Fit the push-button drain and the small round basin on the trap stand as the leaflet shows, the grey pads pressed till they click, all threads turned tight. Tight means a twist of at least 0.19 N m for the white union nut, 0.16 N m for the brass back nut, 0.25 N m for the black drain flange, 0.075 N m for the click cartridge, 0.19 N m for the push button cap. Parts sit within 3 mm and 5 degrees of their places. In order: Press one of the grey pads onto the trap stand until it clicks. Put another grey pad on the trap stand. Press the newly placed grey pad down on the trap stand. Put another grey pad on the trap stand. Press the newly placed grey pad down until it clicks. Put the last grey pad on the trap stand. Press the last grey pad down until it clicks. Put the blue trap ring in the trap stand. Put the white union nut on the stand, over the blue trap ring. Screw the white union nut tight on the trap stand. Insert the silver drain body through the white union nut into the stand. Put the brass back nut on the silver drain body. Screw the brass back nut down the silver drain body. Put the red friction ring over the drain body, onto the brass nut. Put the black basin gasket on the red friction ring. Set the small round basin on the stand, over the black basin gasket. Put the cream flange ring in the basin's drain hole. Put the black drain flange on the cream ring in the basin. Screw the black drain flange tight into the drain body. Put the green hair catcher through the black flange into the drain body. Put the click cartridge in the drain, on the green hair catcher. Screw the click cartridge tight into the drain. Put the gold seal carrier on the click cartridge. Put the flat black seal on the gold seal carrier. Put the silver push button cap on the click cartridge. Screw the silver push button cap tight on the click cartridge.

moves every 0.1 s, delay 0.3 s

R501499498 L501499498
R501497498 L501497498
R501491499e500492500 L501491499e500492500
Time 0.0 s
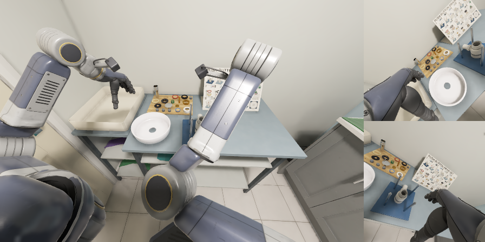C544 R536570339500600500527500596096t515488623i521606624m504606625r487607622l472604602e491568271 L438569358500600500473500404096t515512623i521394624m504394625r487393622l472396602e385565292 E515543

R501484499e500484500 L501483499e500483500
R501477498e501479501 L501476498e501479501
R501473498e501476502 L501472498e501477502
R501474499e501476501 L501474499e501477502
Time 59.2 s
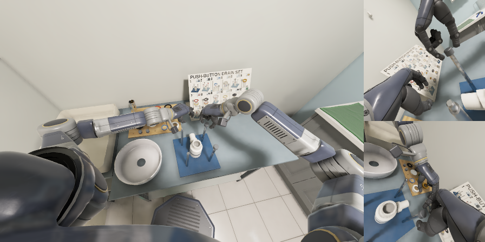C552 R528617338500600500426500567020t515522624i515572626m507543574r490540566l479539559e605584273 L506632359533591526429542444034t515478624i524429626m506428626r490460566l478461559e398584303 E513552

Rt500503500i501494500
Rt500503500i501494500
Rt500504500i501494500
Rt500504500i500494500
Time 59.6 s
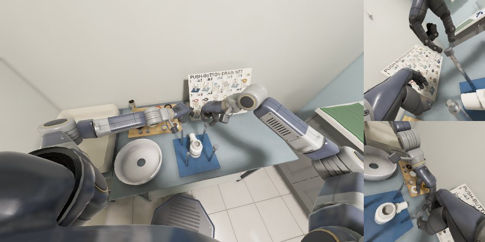C552 R528613338500600500426500567013t515527624i515565626m507543574r490540566l479539559e605583274 L506632359533591526429542444034t515478624i524429626m506428626r490460566l478461559e398584303 E513552

Rt500504500i500494500
Rt500504500i501494499
Rt500504500i501495499
Rt500504500
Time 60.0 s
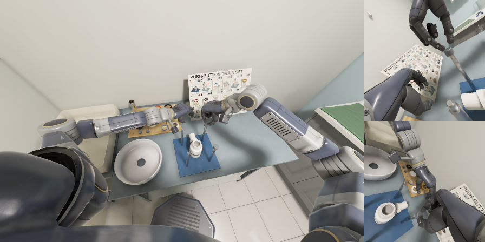C552 R528613338500600500426500567005t515531624i516558626m507543574r490540566l479539559e605583273 L506632359533591526429542444034t515478624i524429626m506428626r490460566l478461559e398584303 E513552

Rt500504500
Rt500504500i500499500
R500500499t500504500
R500503499t500505500
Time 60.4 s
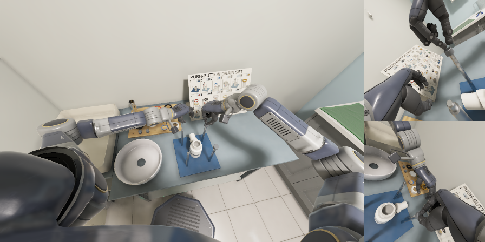C552 R528613338500600500426500567000t515536624i517551625m507543574r490540566l479539559e605583273 L506632359533591526429542444034t515478624i524429626m506428626r490460566l478461559e398584303 E513552

R500506499t500505500
R500508499t500506498i501494498
R501509499t500505498m500500497r500501498l500501498e500501499
R501509499t500508497i501492497r500500497
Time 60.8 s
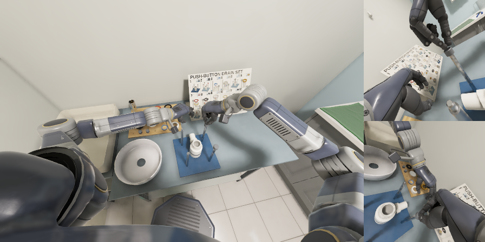C552 R528614338500600500426500567000t515539625i517552626m507543574r490540566l479539559e605583273 L506632359533591526429542444034t515478624i524429626m506428626r490460566l478461559e398584303 E513552

Rt501508497m500500497
R502509499m500500498r500500498l500500498
hold
hold
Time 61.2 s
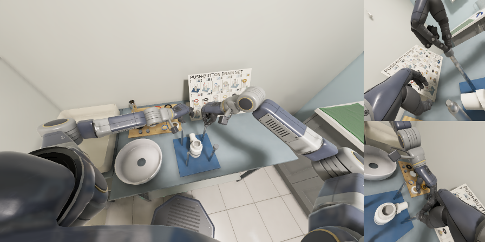C552 R528615339499600501426499567000t515539625i517551625m507544572r490540564l479539558e606583274 L506632360534590526429543444034t515478624i524429626m506428626r490460566l478461559e398584304 E513552

R502502499 L489503499501508503500
R501496499 L476507498501515506500
R500490499i501493498 L468507500501517506500
R503480498498501503500t501509497i501492497m500500499 L462507500502520507500e526411522
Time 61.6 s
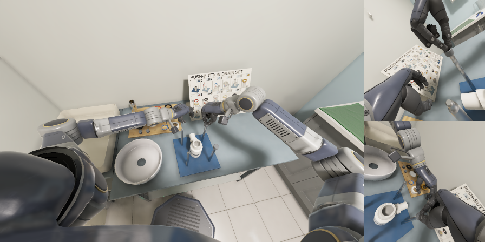C552 R528615339499600501426499567000t515539624i517550625m507544570r490540562l478539556e606583274 L506632359534591525428542446034t515478624i524429626m506428626r490460566l479461559e398584304 E513552

R508473496495503508500t501510497i502491497r499501499 L454507499503524509500e530434515
R516481496491507515500t501505498i501496498 L450509496501528510500e522462508
R523496495487510522500t500492500i499510501m500500502r500500502l501500502 L449511496500529511500e512486505
R527508495485511527500t500480501i498522501m500500505r500500502l500500502 L449513496499528513500e506501505
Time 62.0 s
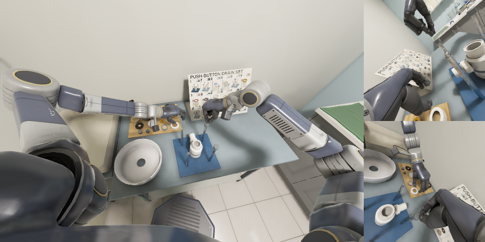C552 R528608338496600498427499568000t515540624i517550625m507544569r490540562l478539556e606581274 L490636359530593520411535471034t515478624i524429626m506428626r490460566l479461559e401548312 E513552

R528513494485511528500t500478501i498523501r500500502l500500503 L450513496498528513500e502511505
R528517493484511527500t500484500i499518499r500500502l500500502 L450513496497528513500e502517506
R528519493484511527500 L450514497497527514500e502522507
R527521493484511527500r500500502 L458516497498524513500e502525507
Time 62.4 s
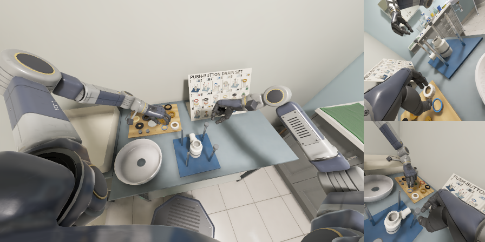C552 R537607336461590482440490579010t515528625i516564626m507543572r490541563l478539558e608590263 L467641358520598509403519512034t515478624i524429626m506428626r490460566l479461559e406539314 E513552

R526522493484511527500i500501500r500499501 L467519497498518510500e502527506
R526523492484511527500 L481515498499511506500e503520505
R526523492484511527500 L494507499e502511503
R522524492486510524500 L500501499500501501500
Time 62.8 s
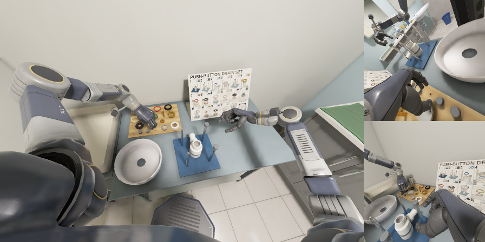C552 R548615332425560474459489591027t515517624i515576625m507544574r490541565l478539559e604606249 L446647356504600501412503547034t515478624i524429626m506428626r490460566l479461559e406547315 E513552

R517525493489508518500
R510518496493504511500
R503507498
hold
